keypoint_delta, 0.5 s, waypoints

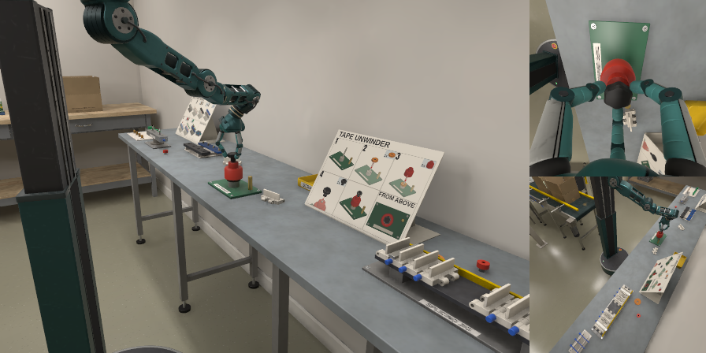R -128 369 1494, 0 100 0, 100 0 6, 43, tips 0 -29 152, 26 15 153, -26 15 153. Base. Camera 517, 0 30 95, 100 0 0

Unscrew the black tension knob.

R499501501518499553485499444t500497500i502501500m498501500 B500500500
